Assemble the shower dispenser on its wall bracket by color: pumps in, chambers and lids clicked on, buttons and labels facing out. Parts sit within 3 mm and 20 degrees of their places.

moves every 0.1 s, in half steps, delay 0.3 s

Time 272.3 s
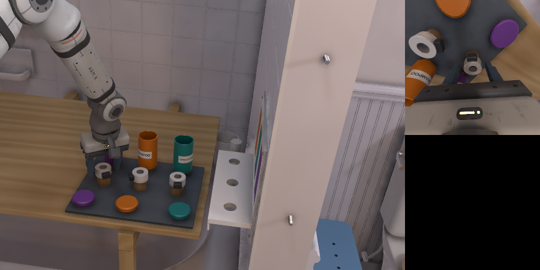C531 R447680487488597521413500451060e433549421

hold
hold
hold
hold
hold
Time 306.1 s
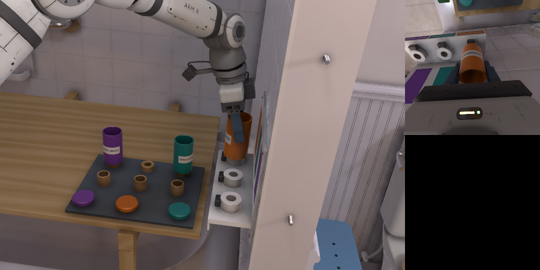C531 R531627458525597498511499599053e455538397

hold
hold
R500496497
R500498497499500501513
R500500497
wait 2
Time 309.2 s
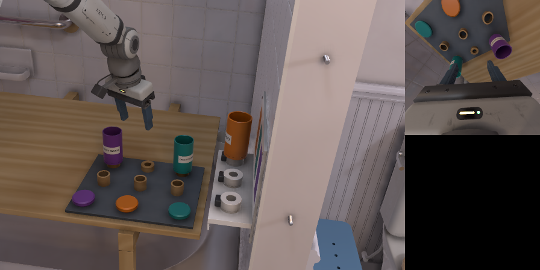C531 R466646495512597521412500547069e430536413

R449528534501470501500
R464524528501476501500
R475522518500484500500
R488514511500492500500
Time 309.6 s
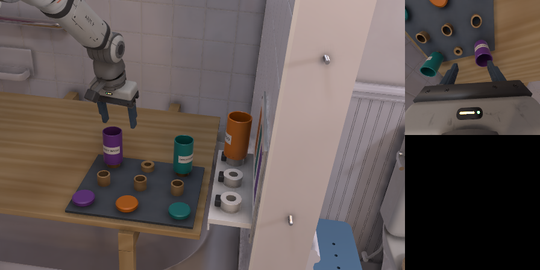C531 R453652504505597524402500520069e426541418

R496506504
hold
hold
hold
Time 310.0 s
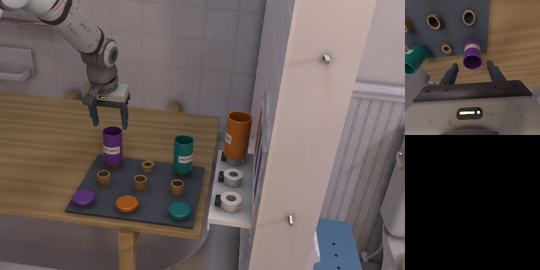C531 R449655507503597524401500512069e425544421

R501522504
R503546509500498500500
R502562511
R504560513
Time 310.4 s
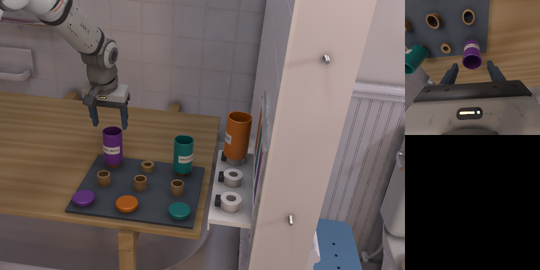C531 R449658507503597524401500512069e426545421

R502550511
R500538508
R500520506
hold
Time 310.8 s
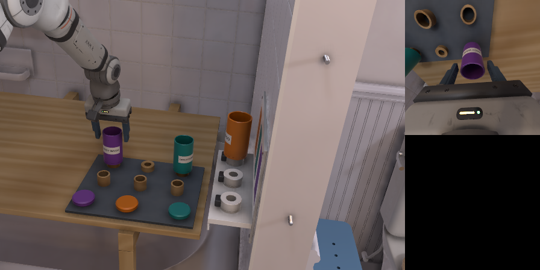C531 R450670510503597524401500511069e427553426

hold
R499500499500500500474
R500500500
hold
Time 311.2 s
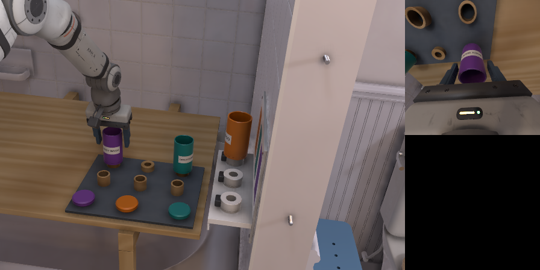C531 R450672510503597524401500512069e427556427

hold
hold
hold
hold
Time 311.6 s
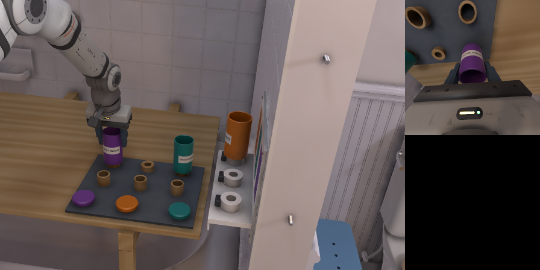C531 R450672511503597524401500512053e427556428

hold
R503474494500502500500
R509448486500506500500
R527434461500518500500
R546438432500528500500
R557444420500534500500
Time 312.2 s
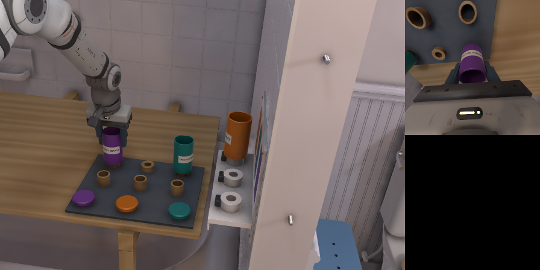C531 R451667510503597524401500513053e427552425

R560448414500538500500
R561452413500538500500
R561456413497538500500
R563458412497538500500
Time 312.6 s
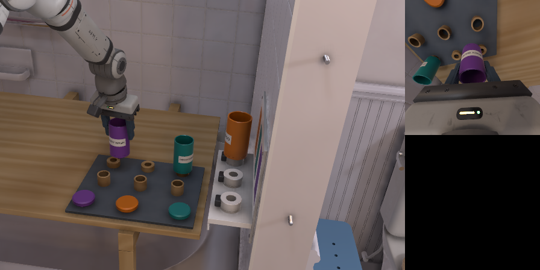C531 R460656497508597524405500533053e430538414

R561460410499538499500
R561458410500540500500
R561458410500540500500
R563460412500538500500
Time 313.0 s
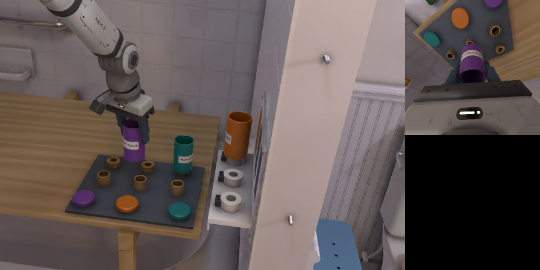C531 R473647478514597520418500557053e433528402

R561462410499538499500
R561462410497540500500
R563460412500540500500
R564460413500540500500
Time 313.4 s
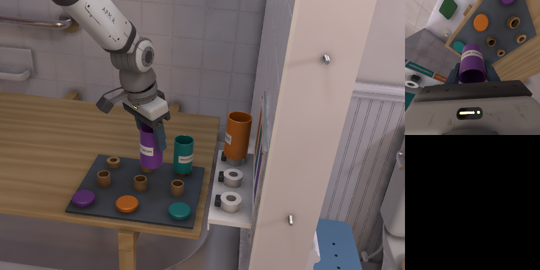C531 R486639459519597516438499578053e435521390

R564460413499538499500
R563460415497538500500
R562460417500540500500
R565460420500540500500
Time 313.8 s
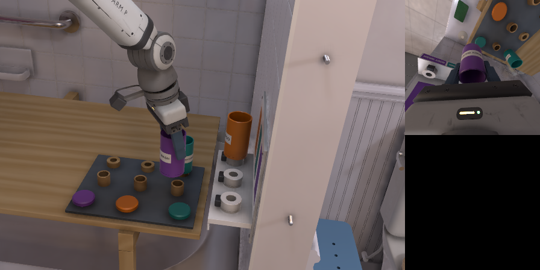C531 R500630441522597510463499593053e436516379

R569460427499538499500
R573466443499536499500
R572476463500532500500
R552496482500522500500
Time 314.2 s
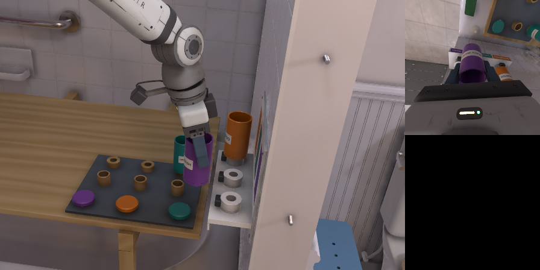C531 R513622423524597503490499600053e439515372

R527514494499510499500
R510516499499504499500
R503510500
R503504500
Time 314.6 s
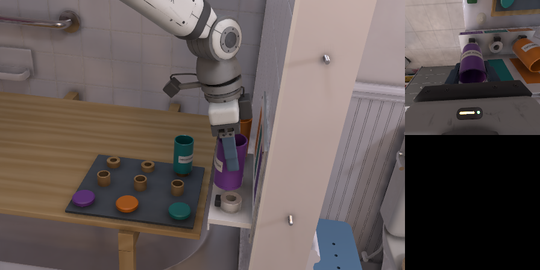C531 R526619417524597498510500599053e444517372

hold
R500500500
hold
hold
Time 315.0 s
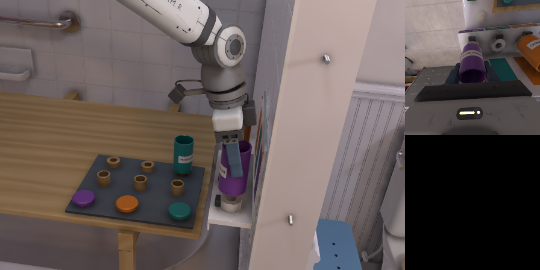C531 R527621417524597497511500599053e445518373

hold
R500506503
R501512504
R500516503
R500518500
R500522500
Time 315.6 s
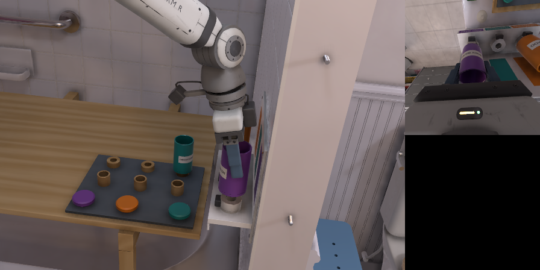C531 R527622417524597497511500599053e446519373

R500526500
R500528500
R500526500
R500532500
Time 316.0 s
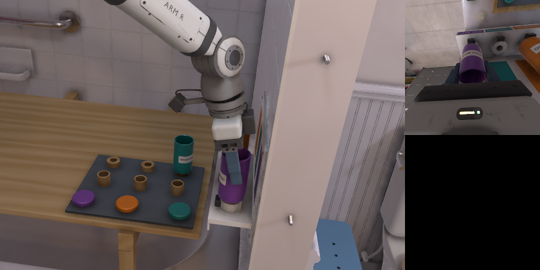C531 R527627417524597497511500599053e448520374

R500536500
R500522500
R497506500
R497500500
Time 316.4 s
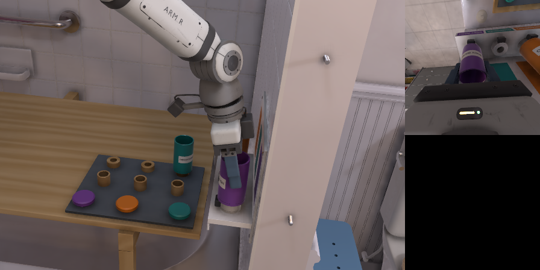C531 R527628417525597498511499599053e448520375

R497494500
R497492500
hold
hold
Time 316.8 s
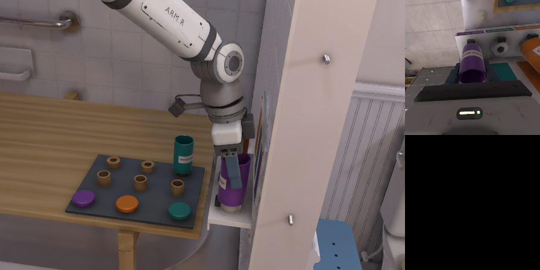C531 R527628417525597498511499599053e448520374

R497496500
R497500500499500501513
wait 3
R497498500
R474492502
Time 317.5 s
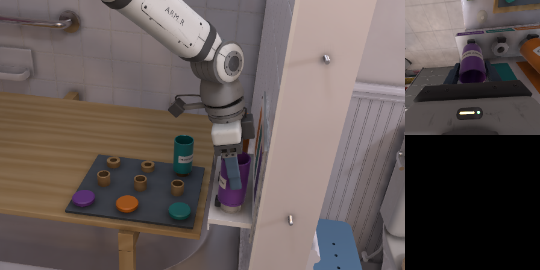C531 R527628417524597497511500599066e448520375

R450486505500498500500
R439484511500486500500
R441486513500474500500
R448492518501466501500
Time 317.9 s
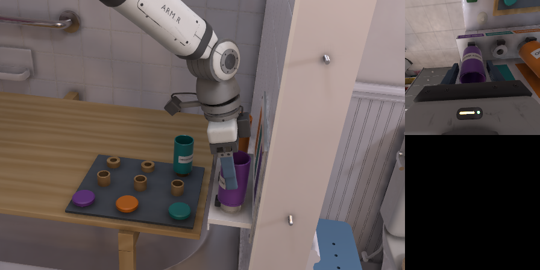C531 R522626418524597497511500599066e444518374

R454496524501462501500
R459498530500460500500
R466502534500462500503
R472504537500462500500
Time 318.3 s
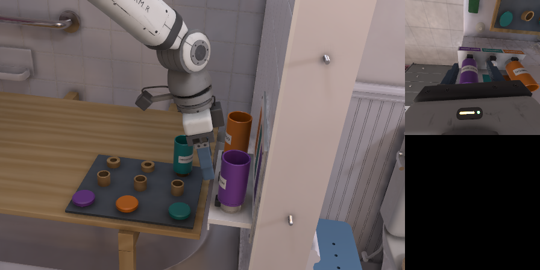C531 R509624422524597504484500599066e437514372

R476508539500460500500
R480510543500460500500
R484512548500462500500
R488514552501462501500
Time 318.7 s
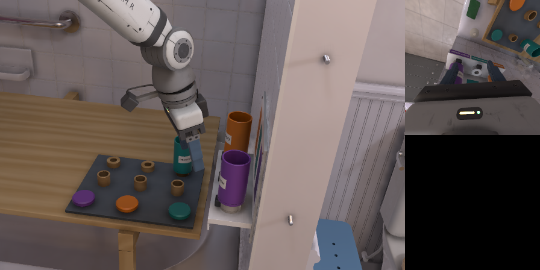C531 R504625429523597510460500592069e435513373

R490518553500460503500
R494518555500460500500
R497520558500462500500
R498522559500462500500
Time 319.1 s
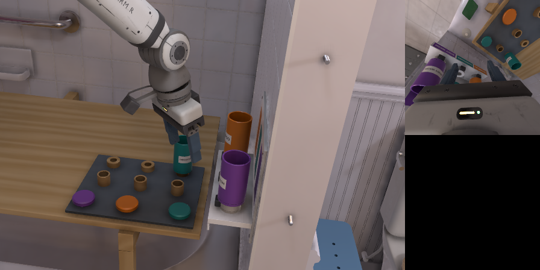C531 R501628440518597516436500577069e437516378

R501524559500462500500
R502524561501460501500
R502522561501460501500
R502522561500462500500
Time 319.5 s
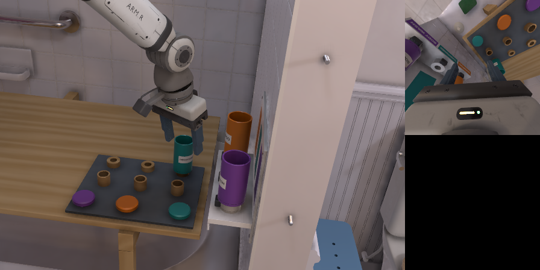C531 R501633452513597520417500556069e441521385

R502522561501462499500
R501524562501462499500
R501524559500462500500
R501524559500460500500
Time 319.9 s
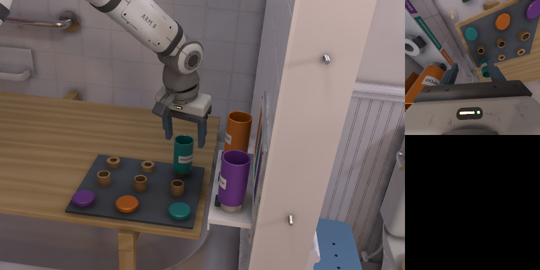C531 R501638465507597523405500530069e446529393

R501522559501460501500
R502522558503462500500
R501524557501464499500
R501524554500464500500
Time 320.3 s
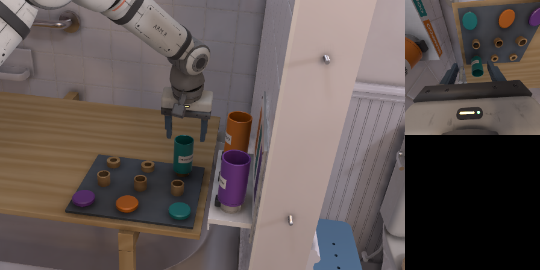C531 R501643478500597524400499501069e450538402

R501524554500464500500
R501524551500464500500
R500524550500464500500
R498524545501466501500
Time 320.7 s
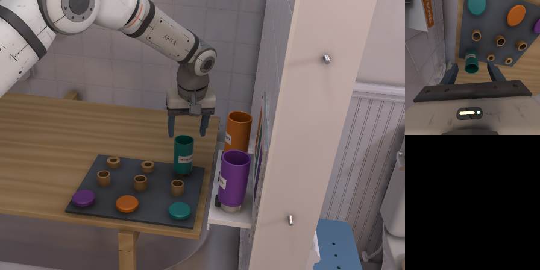C531 R501648489494597523403500475069e454550410

R500526538503470500500
R499520525501478499500
R498514515500486500500
R498508507500492500500
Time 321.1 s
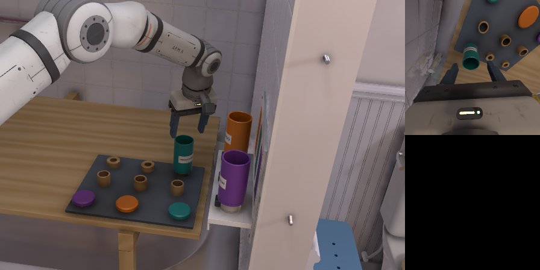C531 R501653499488597521412499452069e457563417

R501506504500496500500
R500502503
hold
hold
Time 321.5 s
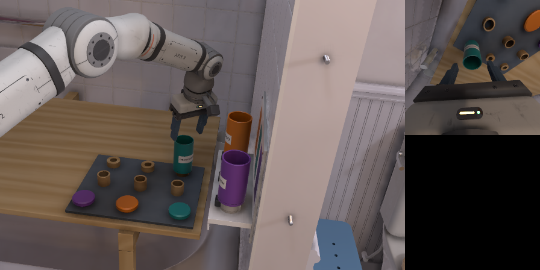C531 R501656501486597520416499445069e457568419

hold
R497520503501498499500
R494544508
R491560511
R492558512
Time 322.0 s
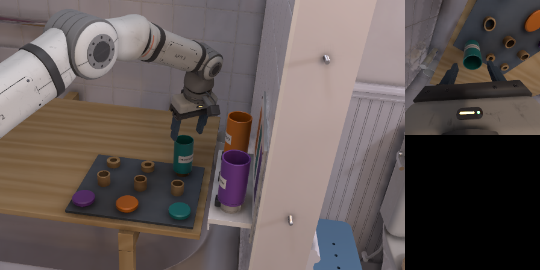C531 R501656502487597520416500445069e457569419

R493550510
R496538507
R498520504
hold
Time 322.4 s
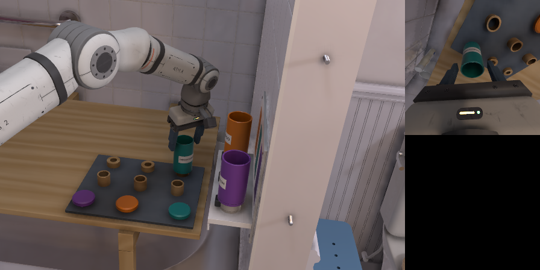C531 R499668504487597520417500444069e457576422

R500498500
R500500500500500500474
R500500500
hold
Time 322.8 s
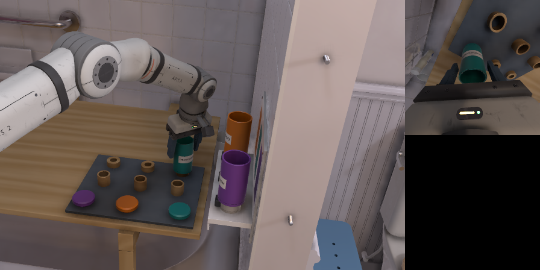C531 R499672505487597520417500444069e457579422

hold
hold
hold
hold
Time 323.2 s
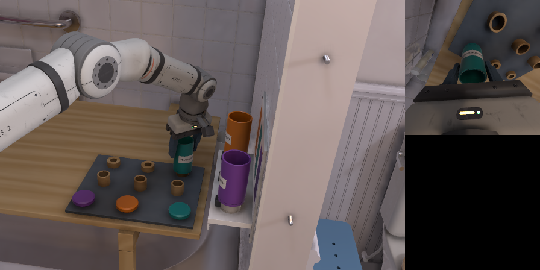C531 R499672505487597520417500444053e457579422

hold
R501478499500504500500
R502456496500508500500
R502446487500520500500
R502454476500532500500
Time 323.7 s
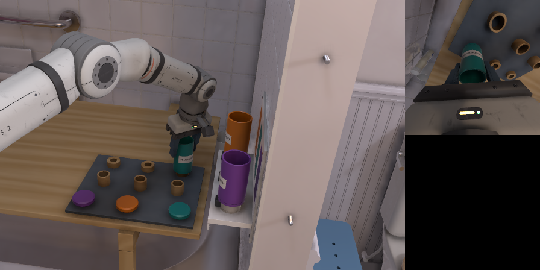C531 R499671505487597520416500445053e457578422

R505458468500538500500
R507460461500538500500
R507460458500538500500
R509462456500538500500
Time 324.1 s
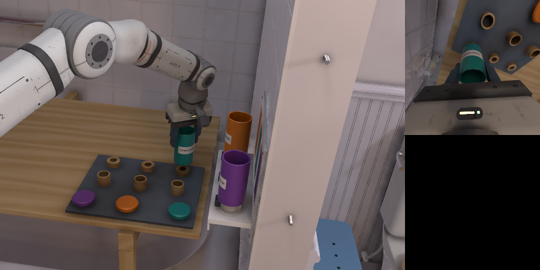C531 R500661501491597523407500463053e456565418

R509464454500538500500
R507466452500538500500
R507466449500538500500
R507466449499538501500
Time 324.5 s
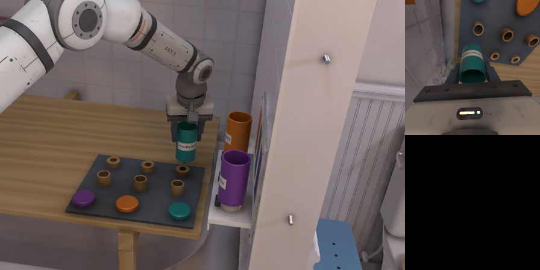C531 R501653491498597525400500490053e453551411

R507466449499538501500
R509466451500538500500
R509466448499538499500
R509466448499538499500
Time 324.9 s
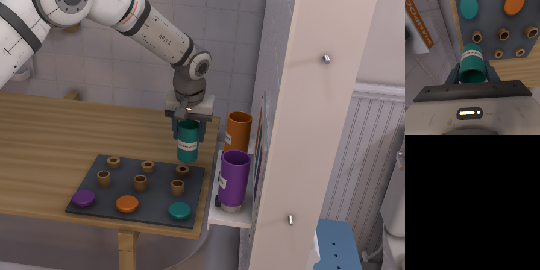C531 R503646481504597524402500518053e451541404

R509468448500538500500
R509468448500536500500
R509466448499538501500
R509466448499538501500
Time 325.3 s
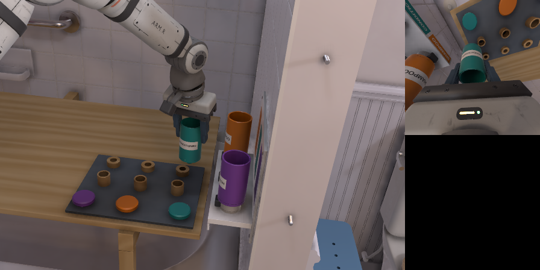C531 R505639470511597522411500545053e448532397

R507468449500538500500
R509468451500538500500
R512468451500538500500
R514470451499538499500
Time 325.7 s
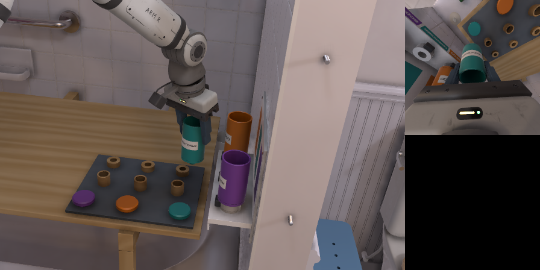C531 R507632459516597518426500567053e444526390

R517470454499538499500
R517470457500538500500
R520472460500538500500
R524474461499538501500
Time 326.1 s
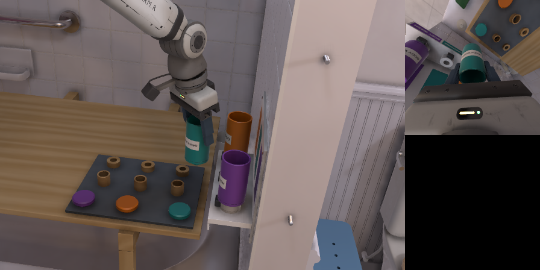C531 R510626449521597513448500585053e442521384

R529474467499538501500
R536476472500538500500
R545482478500538500500
R549486485499536499500
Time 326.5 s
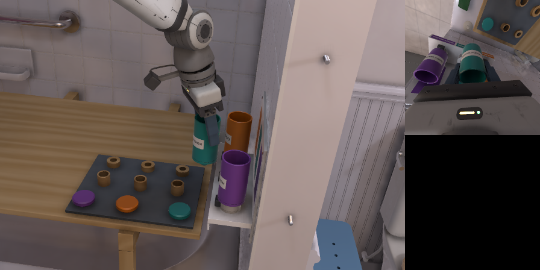C531 R515620441523597506473500596053e442519381

R548494490499534499500
R543502493500528500500
R531510495500520500500
R519516496501512499500
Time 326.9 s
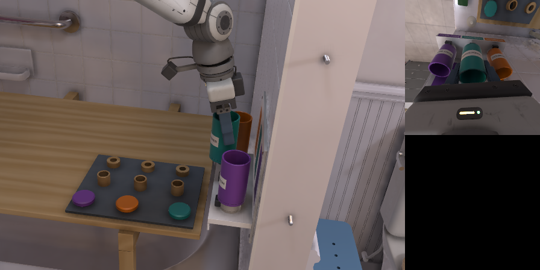C531 R526617437524597499503501600053e446522382

R509514497501506499500
R504508499
hold
R501502501500502500500
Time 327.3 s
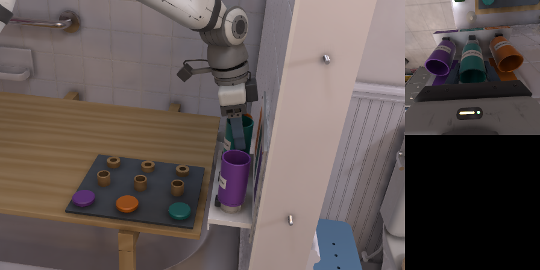C531 R530620437524597497511500599053e450525383

R500500500
hold
hold
R497508503
